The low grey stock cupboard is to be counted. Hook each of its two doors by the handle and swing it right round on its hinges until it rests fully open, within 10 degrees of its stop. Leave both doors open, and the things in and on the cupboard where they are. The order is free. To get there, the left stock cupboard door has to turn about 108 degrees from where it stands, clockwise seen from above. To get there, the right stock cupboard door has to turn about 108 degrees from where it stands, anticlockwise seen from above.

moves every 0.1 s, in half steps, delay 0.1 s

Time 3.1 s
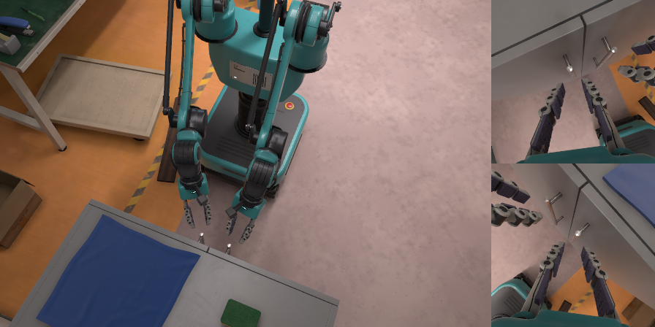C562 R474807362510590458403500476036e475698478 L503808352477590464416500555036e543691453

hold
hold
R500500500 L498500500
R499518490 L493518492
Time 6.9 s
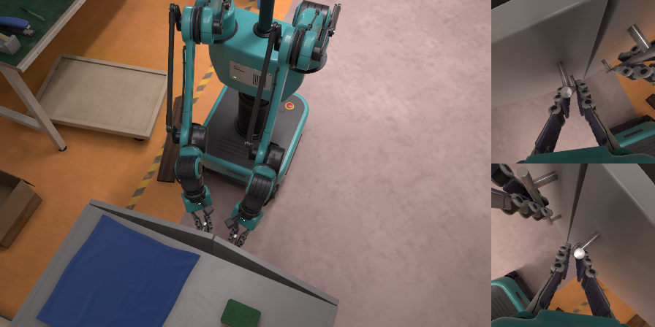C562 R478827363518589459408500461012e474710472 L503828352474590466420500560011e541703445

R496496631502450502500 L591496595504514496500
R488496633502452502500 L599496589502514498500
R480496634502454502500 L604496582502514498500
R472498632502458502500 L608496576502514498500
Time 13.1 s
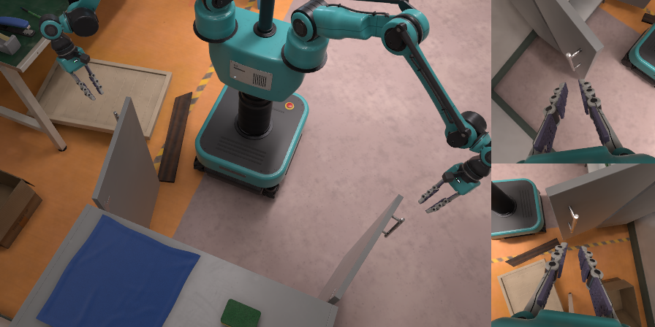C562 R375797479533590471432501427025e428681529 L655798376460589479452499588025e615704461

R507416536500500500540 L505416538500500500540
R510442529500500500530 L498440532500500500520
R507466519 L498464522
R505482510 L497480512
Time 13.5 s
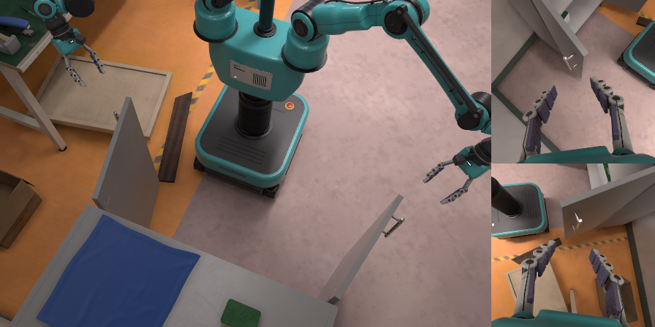C562 R376784485533590471432501427070e436673534 L656785381460589479452499588070e613695467

hold
hold
R500498502
hold
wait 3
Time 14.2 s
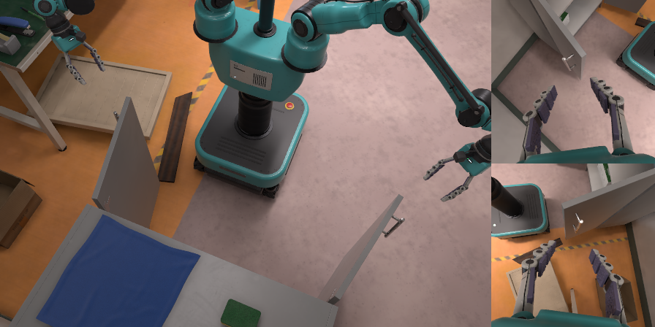C562 R377783485533590471432501427070e437672535 L656784382460589479452499588070e612693468

R498500502
hold
hold
hold
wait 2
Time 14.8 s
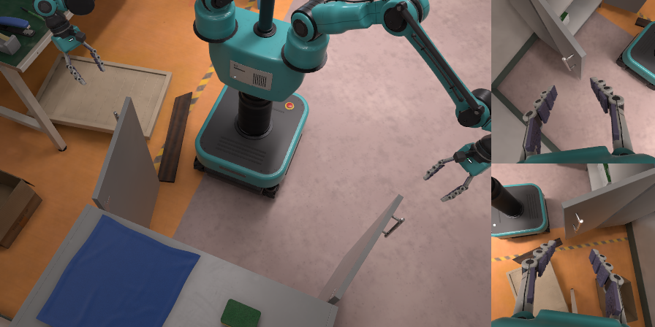C562 R376783485533590471432501427070e437673535 L656784382460589479452499588070e612693468

hold
hold
hold
hold
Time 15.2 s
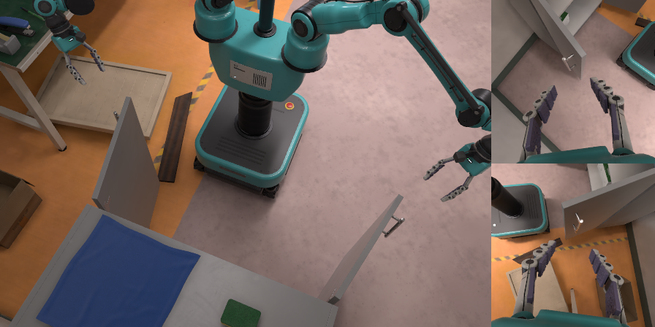C562 R376783485533590471432501427070e437673535 L656784382460589479452499588070e612693468

hold
hold
hold
hold
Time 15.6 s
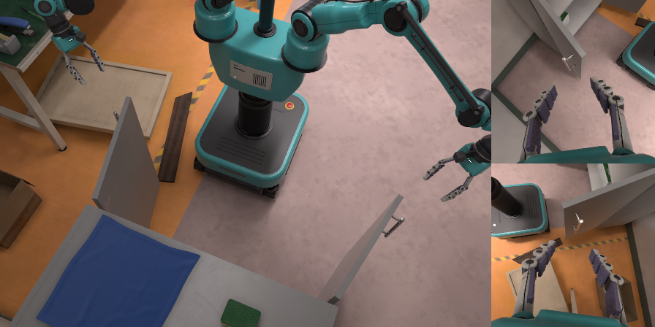C562 R376783485533590471432501427070e437673535 L656784382460589479452499588070e612693468

done
